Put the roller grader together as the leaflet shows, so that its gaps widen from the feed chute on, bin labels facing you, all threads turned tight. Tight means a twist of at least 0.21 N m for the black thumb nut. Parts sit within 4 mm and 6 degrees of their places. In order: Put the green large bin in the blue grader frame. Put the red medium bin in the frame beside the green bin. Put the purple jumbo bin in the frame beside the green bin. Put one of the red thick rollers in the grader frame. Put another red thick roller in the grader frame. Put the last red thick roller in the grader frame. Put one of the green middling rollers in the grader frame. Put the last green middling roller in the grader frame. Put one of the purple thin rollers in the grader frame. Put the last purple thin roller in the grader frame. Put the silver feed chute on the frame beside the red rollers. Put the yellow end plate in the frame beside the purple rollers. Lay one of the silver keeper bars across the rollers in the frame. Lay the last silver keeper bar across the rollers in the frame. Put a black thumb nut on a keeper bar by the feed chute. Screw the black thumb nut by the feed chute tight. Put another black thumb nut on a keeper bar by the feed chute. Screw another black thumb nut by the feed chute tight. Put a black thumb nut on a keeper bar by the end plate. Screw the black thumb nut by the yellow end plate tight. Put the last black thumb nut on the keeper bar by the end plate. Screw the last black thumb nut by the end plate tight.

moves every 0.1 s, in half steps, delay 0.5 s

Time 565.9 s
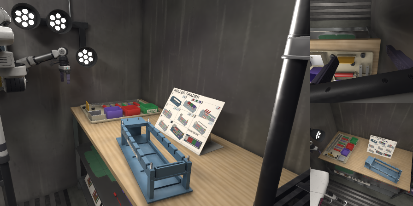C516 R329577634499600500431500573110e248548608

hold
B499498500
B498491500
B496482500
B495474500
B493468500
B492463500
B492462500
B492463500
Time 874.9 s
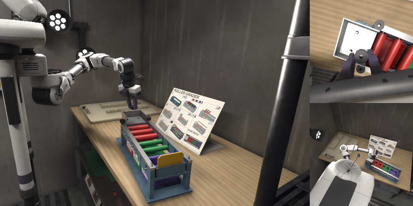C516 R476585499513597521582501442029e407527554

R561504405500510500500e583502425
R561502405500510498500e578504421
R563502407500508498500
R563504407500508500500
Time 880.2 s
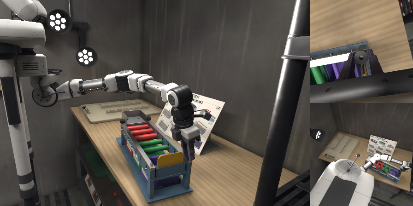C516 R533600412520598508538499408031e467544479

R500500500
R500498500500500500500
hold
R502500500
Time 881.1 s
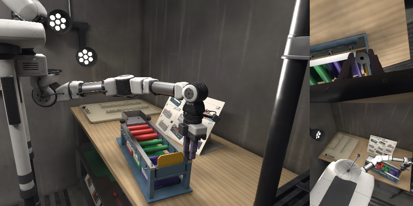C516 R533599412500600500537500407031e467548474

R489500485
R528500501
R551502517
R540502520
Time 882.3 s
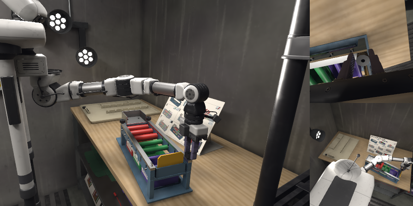C516 R531600411500600500537500407033e467547476

R509502513
R472500497
R451496483
R460496478
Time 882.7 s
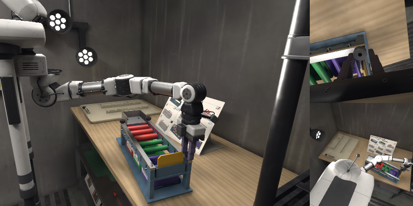C516 R534599412499600500537500407033e467548472

R489498485
R528500501
R553504517
R540502520
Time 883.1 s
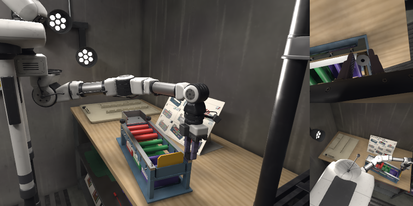C516 R531600411500600500537500407032e467547476

R511502513
R472500499
R449498483
R460498478
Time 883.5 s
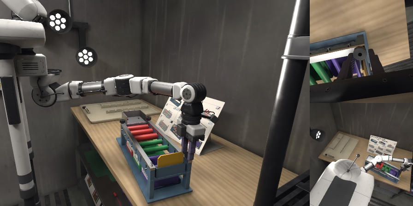C516 R534599412499600500537500407033e467548472

R491498485
R530500501
R551504517
R540504520
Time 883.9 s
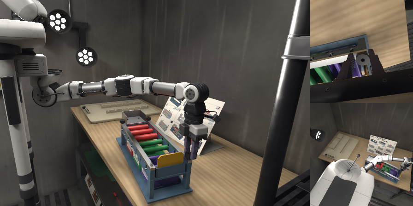C516 R531600411500600500537500407032e467547476

R511502513
R472498499
R449496483
R460498478
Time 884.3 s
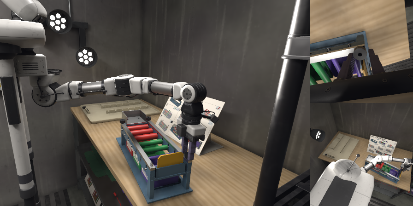C516 R534599412499600500537500407032e467548472

R489498485
R530500501
R553502517
R540502520
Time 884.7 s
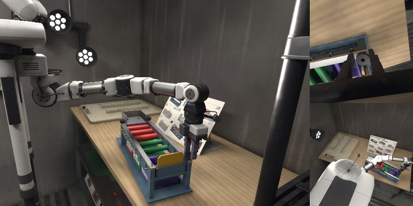C516 R531600411500600500537500407032e467547476

R509502513
R472500499
R451498483
R460498478
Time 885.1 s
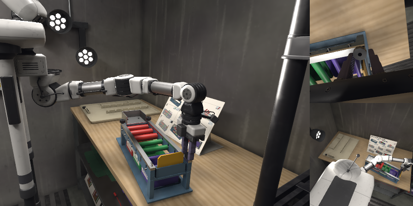C516 R534599412499600500537500407033e467548472

R489498485
R528500501
R553502517
R540502520
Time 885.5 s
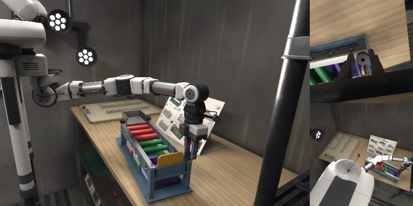C516 R531600411500600500537500407032e467547476

R511502513
R472500499
R449498483
R460496478
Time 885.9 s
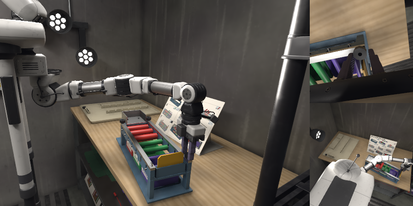C516 R534599412499600500537500407033e467548472

R489498485
R528500501
R553504517
R540502520
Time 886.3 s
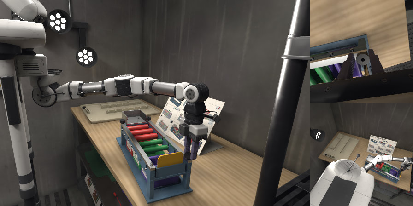C516 R531600411500600500537500407032e467547476

R511502513
R472500499
R449498483
R460498478
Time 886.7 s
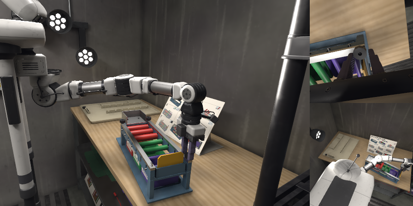C516 R534599412499600500537500407033e467548472

R489498485
R528500501
R553502517
R540502520
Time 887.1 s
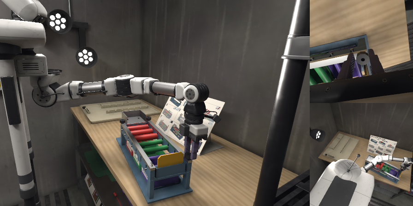C516 R531600411500600500537500407032e467547476

R511502513
R472500499
R449496483
R460496478
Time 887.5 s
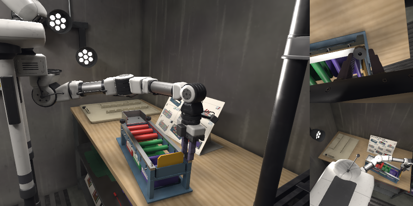C516 R534599412499600500537500407033e467548472

R490498483
R528500501
R553504517
R550504525
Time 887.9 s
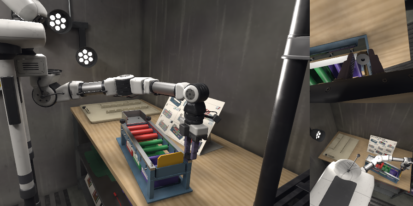C516 R531600412500600500537500407032e467547476

R517504516
R474498500
R449496483
R454498476
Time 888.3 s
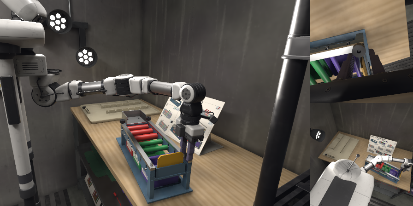C516 R533599412498600500538501407032e467547471

R484496482
R528500501
R553504517
R549504517
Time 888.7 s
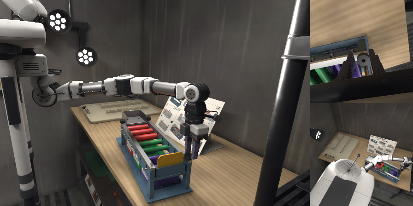C516 R532600412501600500538499407032e467547476

R524504504
hold
hold
R494502495500492500500
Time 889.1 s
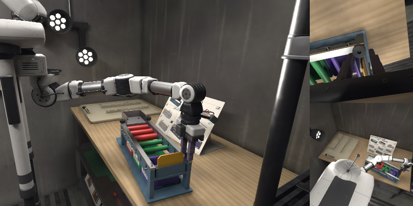C516 R534599412499600500537500407033e467547472

R486502495500482500500
R480504494500476500500
R479502492500478500500
R485502493500486500468
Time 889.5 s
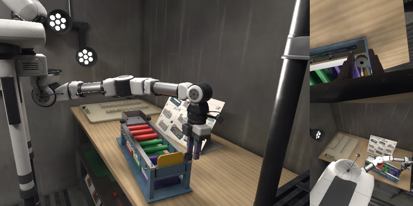C516 R536600412500600500537500407032e467548470

hold
hold
hold
hold
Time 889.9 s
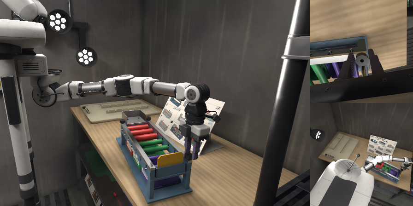C516 R534600412500600501550501413032e467547473

hold
R500500498498508500500
R500500498498524500500
R500500498498538500500
R500500498498544500500
R502500500500544500500
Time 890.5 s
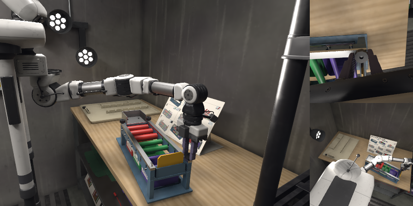C516 R533600412500600501552501415029e467547473

R502500500500544500500
R502502500498544500500
R500502498498542498500
R500500500500532498500
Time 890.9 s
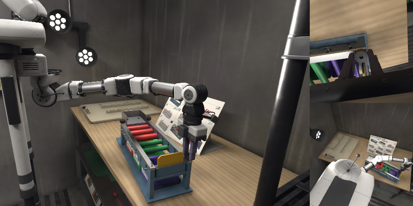C516 R532600412500600500537500407030e467547474

R500500500500518500500
R500500500
hold
hold
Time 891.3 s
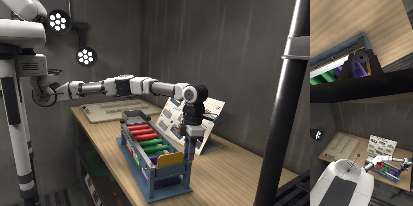C516 R533600412499600500507500400029e467548474

R500500500500502500510
R500500500500502500505
hold
hold
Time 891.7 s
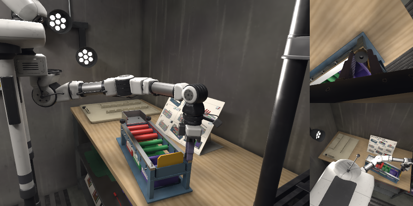C516 R533600412500600500497500400029e467548474

hold
hold
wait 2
R500480500
R500444500
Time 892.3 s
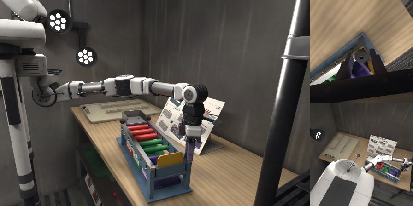C516 R533600412500600500496500400034e467548474

R489426515500498500503
R472438542500496498500
R458462568500494498500
R446480583500494498500
R437492591500492498500
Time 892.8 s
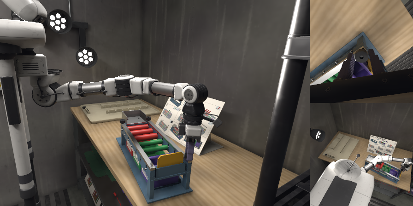C516 R533597412500600500496500400034e467545473

R435496594500492498500
R437498595500492498500
R437498595500492500500
R435498594500492500500e447500600
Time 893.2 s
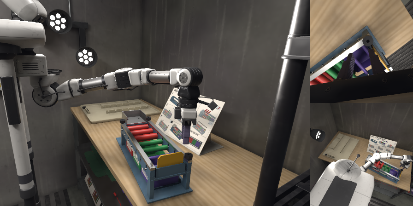C516 R526586421501600500499500400037e464539491

R435496594500492498500
R437498595500492498500
R437496595502492500500
R435498594502492500500
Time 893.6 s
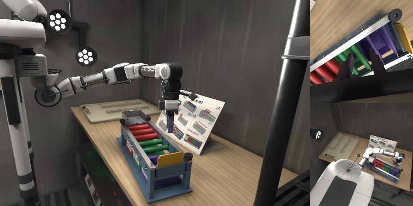C516 R513586441503600500505500400037e455536515

R435498594500492498500
R437498595500492498500
R437498595500492498500
R435498594500492500500e402516561
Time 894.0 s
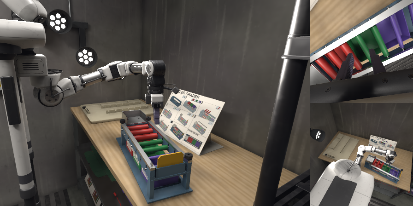C516 R500585461505600501510500401037e442536535

R435498594502492500500e399518555
R437498595502492498500
R437498595502492498500
R435498594500492498500
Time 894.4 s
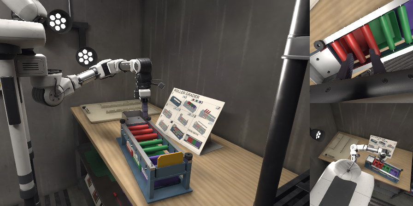C516 R487584480507600501516500401037e422536550

R435498594500492498500
R435502594500492500500
R435506592502492500500
R435510592502492498500e386514498
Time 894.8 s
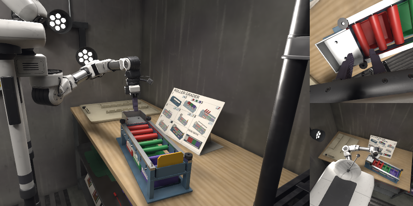C516 R473584500508600502522500402037e400540561

R434512590502492498500e381500487
R432514590502490498500
R432516588502490498500
R432520588502488498500
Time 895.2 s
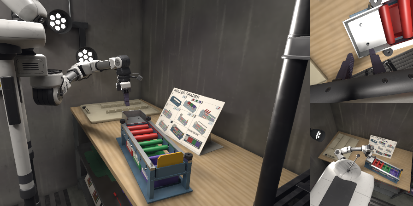C516 R460584520509600502527500404037e376545564

R432524588502488498500
R432528586502488498500
R432530586502490498500
R430532584502490498500
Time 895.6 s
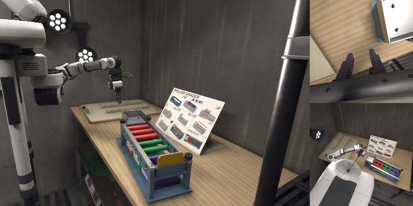C516 R446587539511599504533500406037e352548561

R430534582502488498500
R430536582502488498500
R430536582502488496500
R430536582502488496500
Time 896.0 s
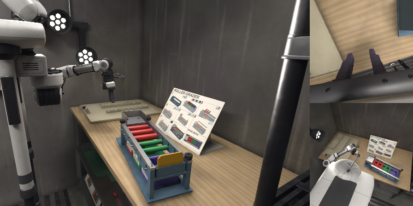C516 R432592557512599506541500409037e335555555

R430536580502490498500
R430536582502490498500
R430536582504488498500
R430536582502488498500e482528480
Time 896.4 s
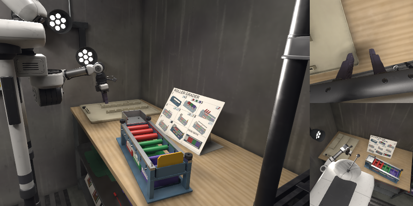C516 R417599574514599508548500412037e323562547

R430536582502488496500
R430538582502488496500
R430536580502488498500
R432532582504488498500
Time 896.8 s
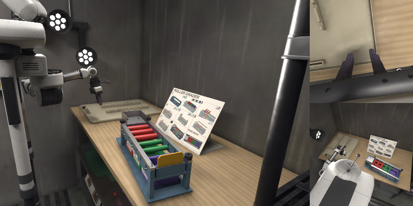C516 R403607592515598510555500416037e316567541

R430530582504488496500
R428526582502490496500
R428520582502494498500
R428514584502496500500
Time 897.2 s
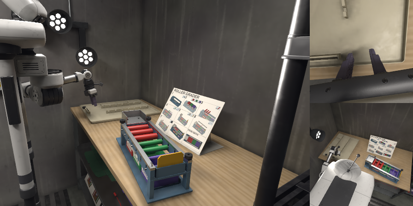C516 R388615609517598513562500421037e315572539

R428510584502496500500
R428506584502496498500
R428504584502496498500
R444502565
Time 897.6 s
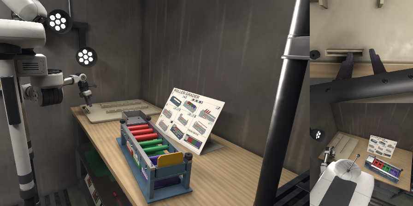C516 R373621626518597515567499426037e317573541

R473500534
hold
hold
hold
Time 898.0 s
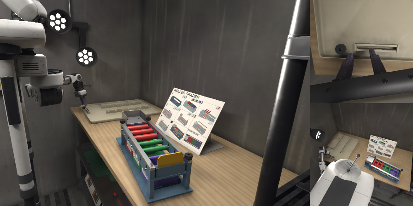C516 R358623644518597516569499428037e325571548

hold
R507516507500504500500
R513532513500510500500
R515540513
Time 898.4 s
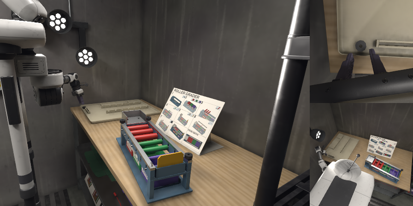C516 R352623650518597517570500428037e329570551

R509534509500504502500
R506530505
R506526505
R504518504
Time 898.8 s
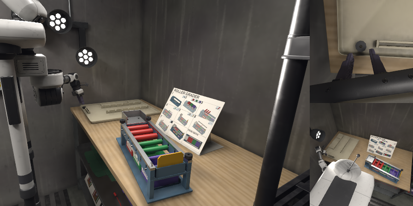C516 R353625651518597517569500427037e331571552

hold
hold
R500500498500500498464
hold
